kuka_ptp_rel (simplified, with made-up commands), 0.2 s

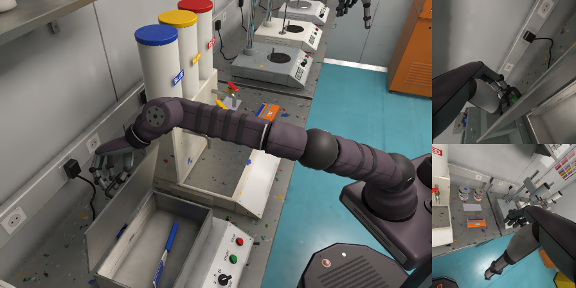R joints -64 21 -9 68 -38 84 51, 485 70 1455, 0 0 -100, 100 0 0, 114, tips 15 -24 137, 21 109 141, 4 109 141, -13 110 136, -28 111 118. L joints -88 -36 -115 52 -76 52 -1, 296 961 1219, -28 37 -89, -71 -70 -7, 0, tips 15 -37 138, 23 -40 137, 4 -47 140, -13 -49 136, -27 -45 121. Torso joints 589. Camera -318 940 1839, 69 -31 -66, -41 -91 0

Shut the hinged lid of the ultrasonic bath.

L: GRIP(0.2)
L: SET_thumb({thumb_x 0.0, thumb_y -1.6, thumb_z 0.1})
L: SET_index({index_x 0.1, index_y 1.0, index_z -0.3})
L: SET_middle({middle_x -0.3, middle_y 1.3, middle_z 0.9})
